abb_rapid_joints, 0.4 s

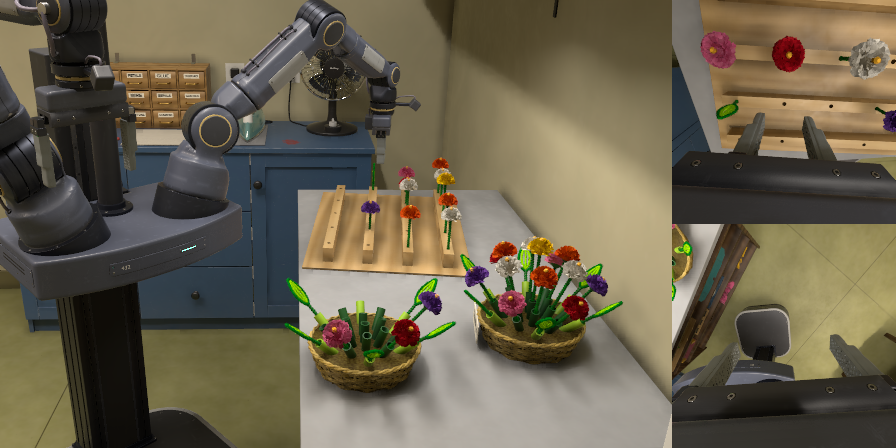R joints 0 6 16 94 -21 86 19, 389 -215 1204, 0 0 -100, 0 -100 0, 110. L joints 66 33 -35 71 23 62 -61, 86 730 973, 2 1 -100, 65 -76 1, 45. Torso joints 581. Base. Camera 1312 -613 1512, -67 64 -38, 69 73 2
T_ROB_R: MoveAbsJ [-0.4,5.7,15.8,94.5,-20.7,86.2,18.7], vmax, fine, tool0;
T_ROB_R: g_MoveTo 110.0;
T_ROB_L: MoveAbsJ [66.4,32.6,-35.1,70.8,23.2,62.1,-61.0], vmax, fine, tool0;
T_ROB_L: g_MoveTo 45.5;
Set_torso [581.1];
Set_base [0.0,0.0,0.0];

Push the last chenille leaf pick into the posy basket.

T_ROB_R: MoveAbsJ [-0.3,5.7,15.7,94.5,-20.8,86.2,18.7], vmax, fine, tool0;
T_ROB_L: MoveAbsJ [80.3,43.8,-32.8,51.1,27.6,70.7,-64.2], vmax, fine, tool0;
